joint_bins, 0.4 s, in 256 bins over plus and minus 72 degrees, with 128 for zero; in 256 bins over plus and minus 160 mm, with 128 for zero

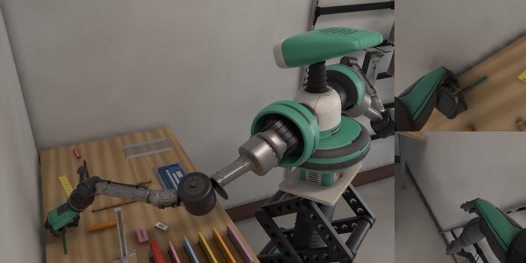R joints -38 33 80 123 82 -88 -24, 231 -547 153, 0 0 -100, 100 0 0, 96, tips 15 -12 123, 21 106 124, 4 106 125, -13 107 122, -28 104 102. L joints 43 63 -28 54 49 -51 47, 549 671 19, 15 -11 -98, -54 -84 1, 8, tips 18 -31 106, 18 -63 108, 6 -43 75, -10 -40 66, -22 -40 60. Torso joints 234. Base. Camera -342 1094 901, 54 -68 -50, -78 -63 1

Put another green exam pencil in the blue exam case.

128 128 128 128 128 128 128 255 128 128 128 128 128 128 128 128 128 128 128 128 128 128 128 129 126 128 125 124 129 134 20 128 128 128 128 128 128 128 128 128 128 128 128 128 128 128 128 128 128 128
